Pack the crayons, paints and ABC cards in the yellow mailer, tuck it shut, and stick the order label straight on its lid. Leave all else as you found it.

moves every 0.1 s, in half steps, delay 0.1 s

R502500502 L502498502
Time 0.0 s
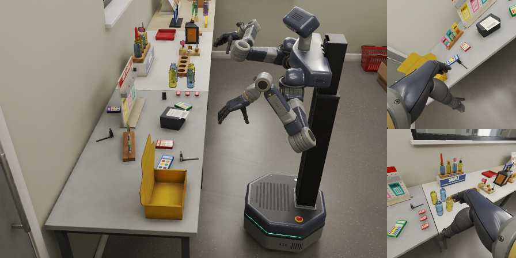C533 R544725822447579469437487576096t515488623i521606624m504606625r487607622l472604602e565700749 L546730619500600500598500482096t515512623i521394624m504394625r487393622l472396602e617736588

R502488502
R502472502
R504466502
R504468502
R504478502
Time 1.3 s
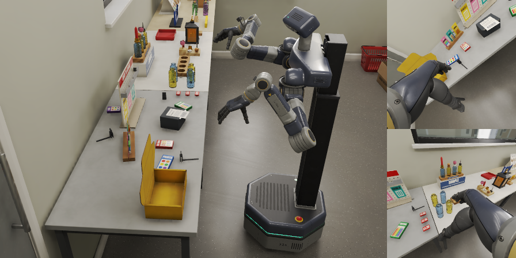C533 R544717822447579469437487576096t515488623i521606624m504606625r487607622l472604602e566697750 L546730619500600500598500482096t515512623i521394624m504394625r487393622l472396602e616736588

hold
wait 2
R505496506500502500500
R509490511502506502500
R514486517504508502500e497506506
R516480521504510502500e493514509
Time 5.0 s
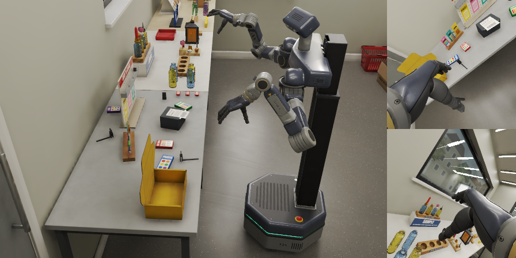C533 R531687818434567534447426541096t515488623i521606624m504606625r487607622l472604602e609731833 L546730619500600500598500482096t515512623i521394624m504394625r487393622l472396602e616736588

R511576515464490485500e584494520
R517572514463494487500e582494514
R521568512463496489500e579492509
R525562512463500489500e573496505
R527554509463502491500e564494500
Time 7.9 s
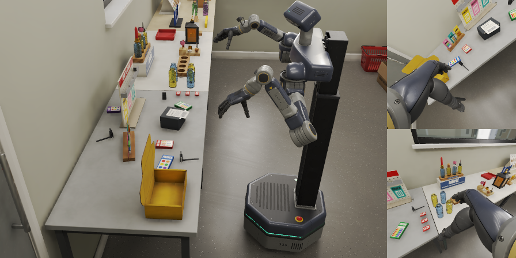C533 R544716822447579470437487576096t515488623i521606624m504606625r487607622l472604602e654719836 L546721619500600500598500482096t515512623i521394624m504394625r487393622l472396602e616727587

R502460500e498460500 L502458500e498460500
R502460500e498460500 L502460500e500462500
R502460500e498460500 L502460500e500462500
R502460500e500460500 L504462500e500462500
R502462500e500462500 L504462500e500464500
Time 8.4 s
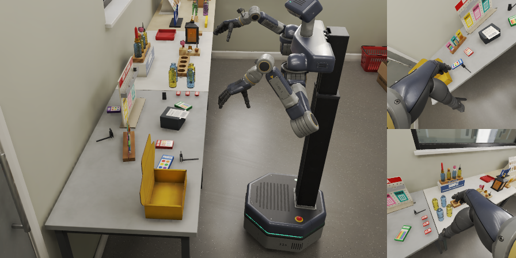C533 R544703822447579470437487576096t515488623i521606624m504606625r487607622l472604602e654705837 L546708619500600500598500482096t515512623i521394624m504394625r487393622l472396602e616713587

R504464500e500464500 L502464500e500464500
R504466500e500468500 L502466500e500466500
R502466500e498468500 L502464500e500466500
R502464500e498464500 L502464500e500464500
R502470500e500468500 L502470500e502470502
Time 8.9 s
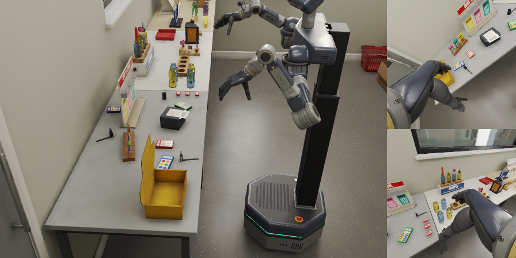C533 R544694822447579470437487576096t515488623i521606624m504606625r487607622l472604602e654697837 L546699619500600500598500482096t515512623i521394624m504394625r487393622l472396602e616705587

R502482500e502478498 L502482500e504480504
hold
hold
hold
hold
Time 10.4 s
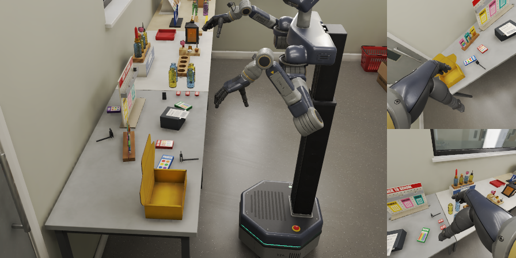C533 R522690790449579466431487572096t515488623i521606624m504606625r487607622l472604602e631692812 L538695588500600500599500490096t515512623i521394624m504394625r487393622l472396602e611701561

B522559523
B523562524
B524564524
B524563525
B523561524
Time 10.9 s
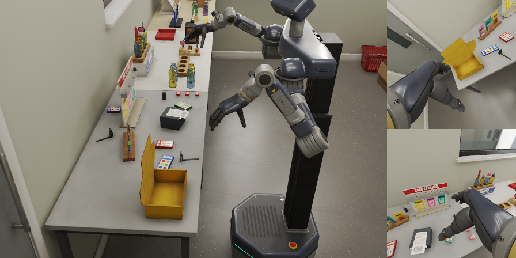C533 R497690745452579461425487565096t515488623i521606624m504606625r487607622l472604602e604692778 L532695545500600500600500499096t515512623i521394624m504394625r487393622l472396602e607701526

B522558523
B520554521
B519549519
B517544516
B514537514
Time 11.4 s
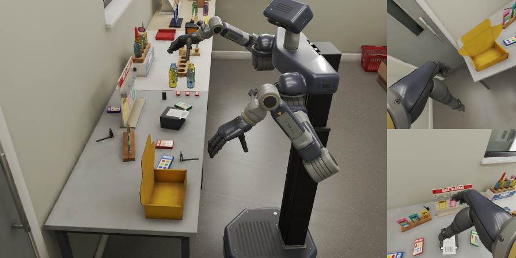C533 R480690709455579458421486559096t515488623i521606624m504606625r487607622l472604602e586692752 L530695512500600500600500506096t515512623i521394624m504394625r487393622l472396602e606701501

B511529511
B508520508
B505512505
hold
hold
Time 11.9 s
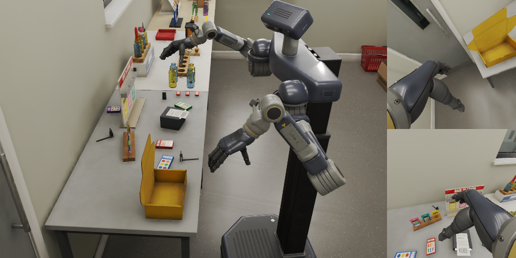C533 R474690692457579457419487557096t515488623i521606624m504606625r487607622l472604602e577693736 L530695497500600500600500509096t515512623i521394624m504394625r487393622l472396602e606701487

hold
hold
hold
R503516510508492501500t500501501i500499501m500498500r500498500l500499501
R507536527514484501500t500505501i500495501m500495500r500495500l500497502
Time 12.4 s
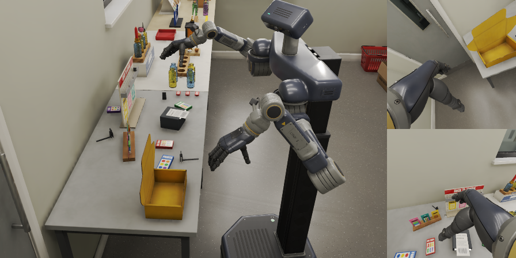C533 R474691694458580458417485554096t515488623i521605624m504606625r487606622l472604602e577694736 L530695498500600500600500509096t515512623i521394624m504394625r487393622l472396602e606701487

R511556549522476500500t500504501i500494501
R512574563530468501500t500507501i500493501m500495500r500495500e545546488
R513586569534462501500m500495500r500495500l500497502
R513590571536460501500t500503500i500499500m500499500l500496502
R513592571538460502500t500509501i500496500m500498500
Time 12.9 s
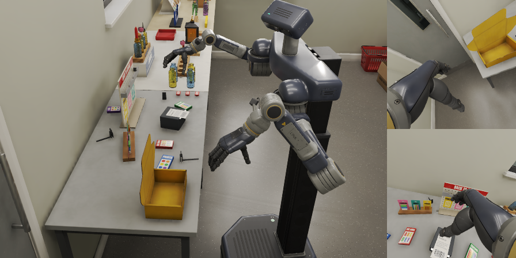C533 R477712711469590470406474521086t515497624i521597626m504599625r488598622l472599605e587707732 L530695498500600500600500509096t515512623i521394624m504394625r487393622l472396602e606701487

R513592571538460502500t500501500i500499500m500498500r500499500l500499500
R513590571538460502500t500510501i500496501m500496500l500499500e509530485
R515592571540460502500t500497500i500502500m500498500e503522490
R515592571540460500500t500497499
R515590569538460500500i500502499
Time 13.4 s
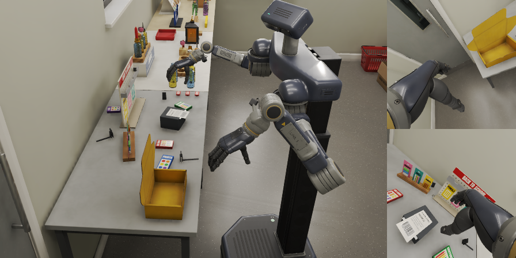C533 R480736729474596491406473479079t515501625i521595626m504596625r488597622l472597606e590715729 L530695498500600500600500509096t515512623i521394624m504394625r487393622l472396602e606701486

R515590569538460502500
R515592571540460502500e481514494
R515590569538460500500t500499500e476506498
R514586567536462501500e472506499
R513576557532466501500e474506498
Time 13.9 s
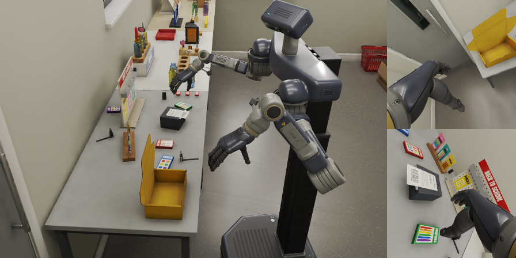C533 R483762750473595515422487439084t515497624i521596625m504596625r488597622l472597606e584720727 L530695498500600500600500509096t515512623i521394624m504394625r487393622l472396602e606701486

R513562547526472502500e476504498
R509542535520480502500e482500500
R506526524514488501500
R503512510508494499500
R502502504
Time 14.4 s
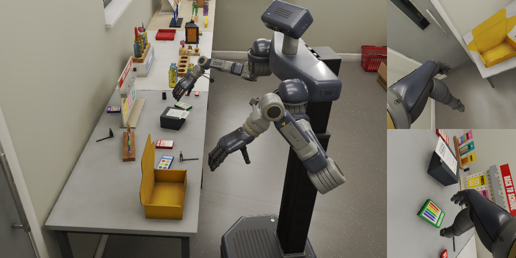C533 R485775760468591526436500423084t515497624i521596625m504596625r488597622l472597606e578721726 L530695498500600500600500509096t515512623i521394624m504394625r487393622l472396602e606701487

R502498500
hold
R502502500t500504500i500497500m500497500r500496500l501498502
R502514500t500510501i500495501m500498500
R500526500t500504500i500496500m500497500r500497500l500495502
R500534502t500506500i500497500r500496500l500496502
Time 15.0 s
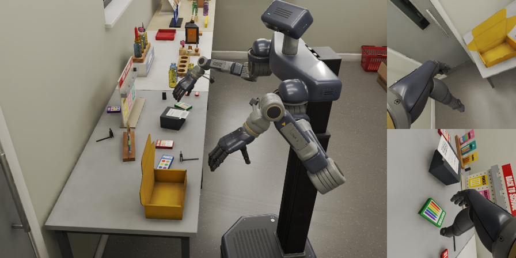C533 R485777760468591527436500423078t515501624i521594625m504594625r488594622l472596607e578722726 L530695498500600500600500509096t515512623i521394624m504394625r487393622l472396602e606701486

R500536502t501518500i500491500m500494500
R502532500t500504500i500498500m500499500
R502528500t500496500m500498500
R502526500
R502520500
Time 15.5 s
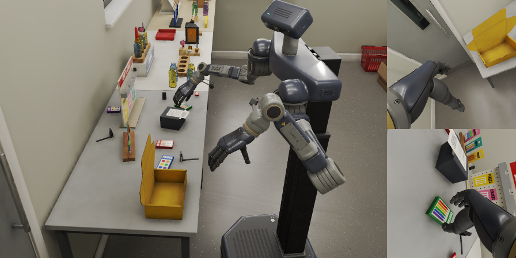C533 R485786761468591527436500423064t515510625i521588626m504591625r488591622l472592608e575725724 L530695498500600500600500509096t515512623i521394624m504394625r487393622l472396602e606701486

R502510500
hold
hold
hold
R502502500
R502506500
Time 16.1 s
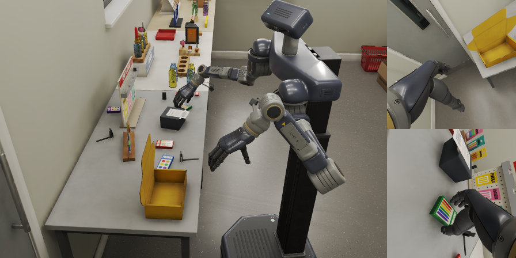C533 R485789761468591527436500423070t515504625i521589626m504590625r488590622l472592608e573726723 L530695498500600500600500509096t515512623i521394624m504394625r487393622l472396602e606701487

R500508500
R500508500
R502508500
R502508500
R502510500
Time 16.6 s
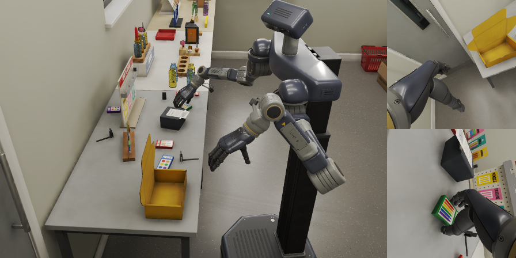C533 R485791761468591527436500423071t515504625i520589625m504590625r488590622l472592608e572726723 L530695498500600500600500509096t515512623i521394624m504394625r487393622l472396602e606701487

R502500500500500500500
hold
hold
hold
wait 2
Rt500503500i501496500m500496500r500496500l500496501
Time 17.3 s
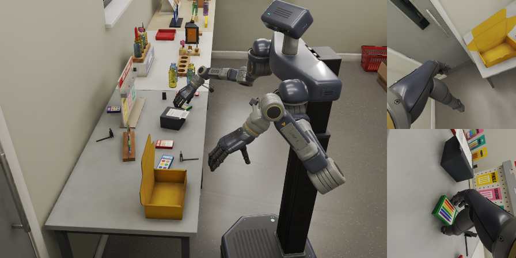C533 R485791761467591527436500423071t515504625i521589625m504590625r488590622l472592608e572726723 L530695498500600500600500509096t515512623i521394624m504394625r487393622l472396602e606701486

Rt500511500i500488500m500488500r500488500l500488501
Rm500488500r500488500l500488500
Rt500510500i500488500m500489500r500489500l500491500
Rt500498500i501500500m500499500r500495500l500498500
Rt500504500i501499500
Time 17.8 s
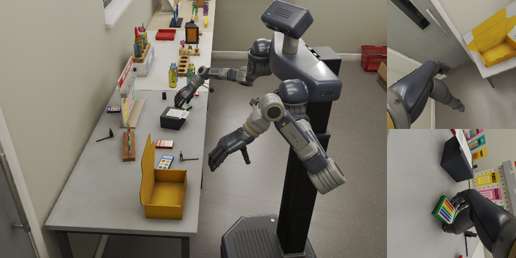C533 R485791761467591527436500423055t515511625i520580626m504580626r488577622l472578609e572726723 L530695498500600500600500509096t515512623i521394624m504394625r487393622l472396602e606701486

Rt500509499i500498500m500499499
Rt500513499i500496500m500498499
Rt500511499i500495499m500497499
Rt500511499i500492499m500494499r500498500l500498500
Rm500493499l500497500
hold
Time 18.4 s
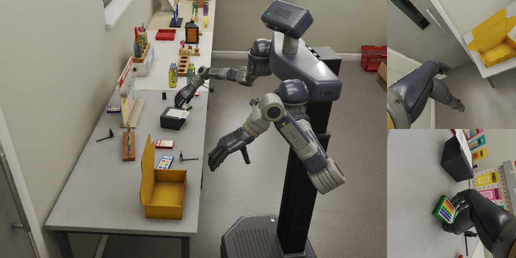C533 R485791761467591527436500423054t515512625i520581625m504581625r488574622l472576610e572726723 L530695498500600500600500509096t515512623i521394624m504394625r487393622l472396602e606701486

R502496500
R502480500
R502460496500498500500
R501446486
R499442470500496500500
R497440446500492500500e531492505
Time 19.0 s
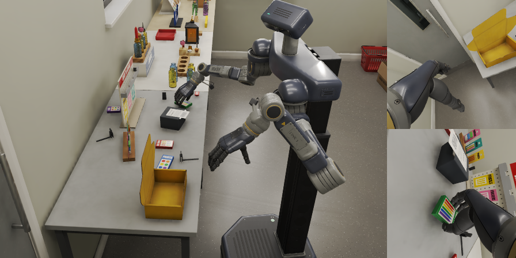C533 R485784759468591526437500422054t515512625i520580625m504580625r488574622l472576610e576725724 L530695498500600500600500509096t515512623i521394624m504394625r487393622l472396602e606701486

R497440422500488500500e532496503
R495444406500486500500e528500499
R494448398500486500500e522502498
R496456394500486500500e516504496
R498466390498486500500e510506495
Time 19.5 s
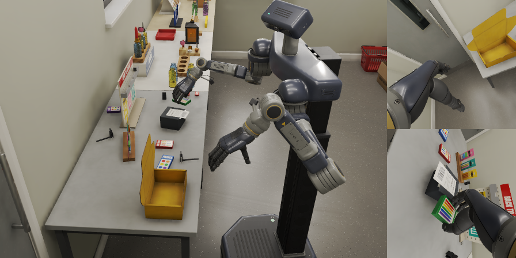C533 R483767735465591523447501415054t515512625i520580625m504580625r488574622l472576610e585725723 L530695498500600500600500509096t515512623i521394624m504394625r487393622l472396602e606701487

R497474388498486500500e503508494
R497482388500488500500e497510492
R497490386500488500500e491512493
R497494386498488500500e487512493
R499496386498488500500
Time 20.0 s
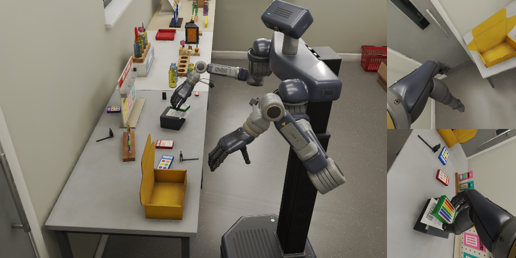C533 R482763706463591519456501410054t515512625i520580625m504580625r488574622l472576610e585727722 L530695498500600500600500509096t515512623i521394624m504394625r487393622l472396602e606701487

R499498386500488500500
R499502386500490500500
R499502386498490500500e463514489
R499502386498490502500e455510488
R499502386498490500500
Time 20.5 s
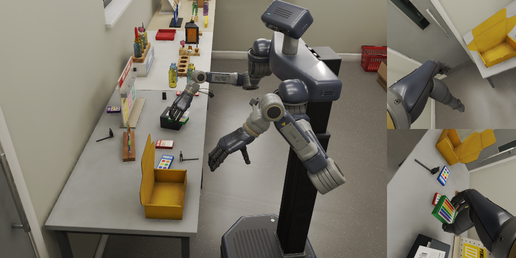C533 R481763671461591514467501406054t515512625i520580625m504580625r488574622l472576610e574732719 L530695498500600500600500509096t515512623i521394624m504394625r487393622l472396602e606701487

R499502388500490500500
R499502388500490502500
R499502386498490502500
R497502386498490500500
R495504388500490500500
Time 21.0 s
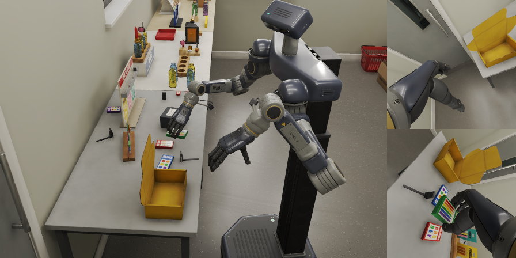C533 R480764642460591511475500403054t515512625i520580625m504580625r488574622l472576610e560735712 L530695498500600500600500509096t515512623i521394624m504394625r487393622l472396602e606701487

R493506388500490500500e421500451
R493506388498492500500e422496445
R491504388498492502500
R489504389498492502500
R489506389500492502500
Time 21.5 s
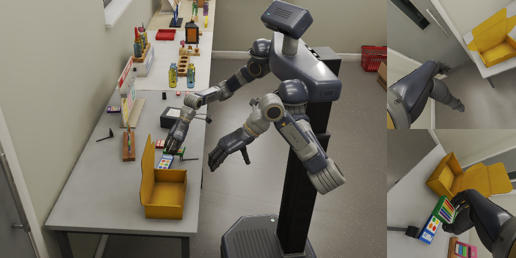C533 R477766607459591507484501401054t515512625i520580625m504580625r488574622l472576610e534735693 L530695498500600500600500509096t515512623i521394624m504394625r487393622l472396602e606701487

R487506389500492502500
R485506389498494502500e442474415
R486506391498494500500
R486506397498494500500
R490504413498494502500
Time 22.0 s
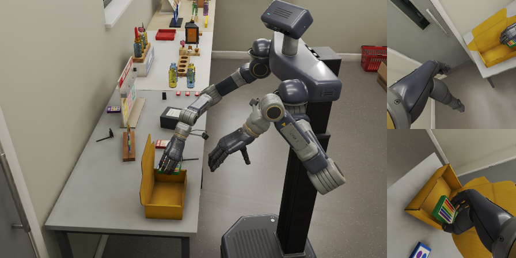C533 R473768575459591505490501401054t515512625i520580625m504580625r488574622l472576610e520728669 L530695498500600500600500509096t515512623i521394624m504394625r487393622l472396602e606701487

R491502431
R491500453498496502500
R495500468
R497500486
R500498498
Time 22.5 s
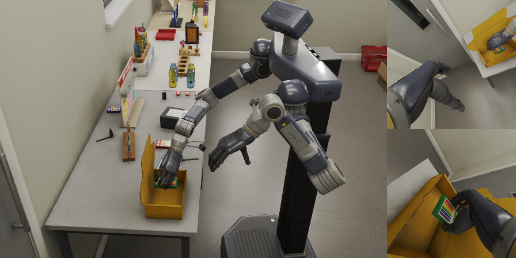C533 R471769560458591503493501400054t515512625i520580625m504580625r488574622l472576610e517725658 L530695498500600500600500509096t515512623i521394624m504394625r487393622l472396602e606701487

hold
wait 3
R502498504
hold
R500498504
hold
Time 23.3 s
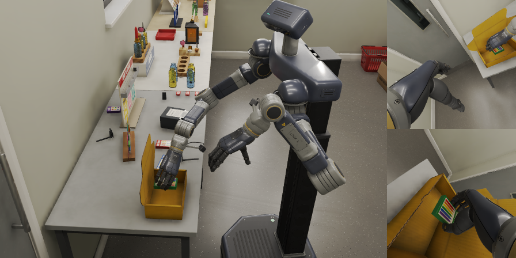C533 R471769560458591503493500400054t515512625i520580625m504580625r488574622l472576610e517725658 L530695498500600500600500509096t515512623i521394624m504394625r487393622l472396602e606701487

hold
hold
R502520504
R501542506
R503560506t501512499e510514495
R502566504500500500500
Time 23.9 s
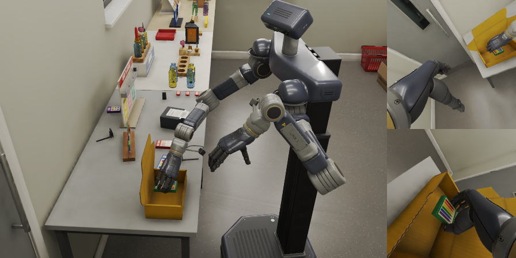C533 R471778560458591503493500400054t515512625i520580625m504580625r488574622l472576610e519727658 L530695498500600500600500509096t515512623i521394624m504394625r487393622l472396602e606701487

R502558502
R502546502
R502532502
R502524504t500509499i500495500m500496500
Rt500503500i500498500m500499500
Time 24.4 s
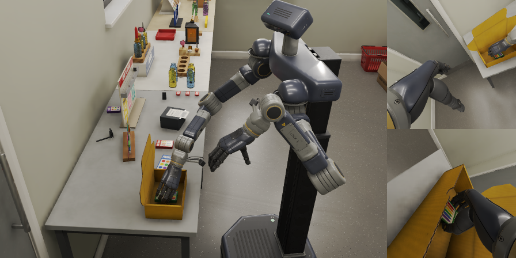C533 R471789560458591503493500400054t516512625i520580625m504580625r488574622l472576610e521730656 L530695498500600500600500509096t515512623i521394624m504394625r487393622l472396602e606701487

R502502502t500499500i500501500m500501500r500501500l500501500
Rt500498500i500502500m500502500r500503500l500503500
Rt500497500i500504500m500504500r500504500l500504500
Rt500496500i500505500m500505500r500505500l500505500
Rt500493500i501511500m500508500r500515500l500512499
Ri501511500
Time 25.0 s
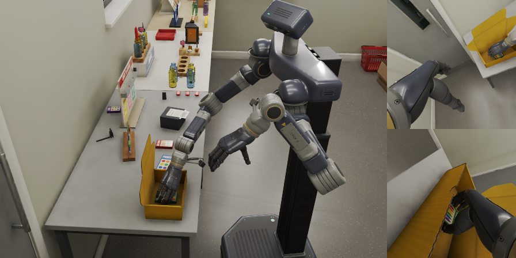C533 R471790560458591503493500400062t516507625i520584625m504585626r488579622l472581610e522731656 L530695498500600500600500509096t515512623i521394624m504394625r487393622l472396602e606701487

Ri501510500
Rl501502500
Ri501503500l501501500
Rl500502499
Ri501500500
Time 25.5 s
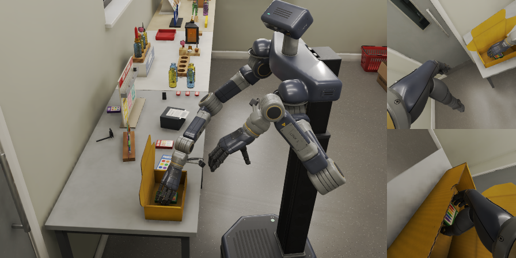C533 R471791560458591503493500400076t516502625i521595625m504590626r488591622l473591609e522731656 L530695498500600500600500509096t515512623i521394624m504394625r487393622l472396602e606701487

Ri501499500
Ri501498500
Ri501497500
Ri500497500
Ri500496500
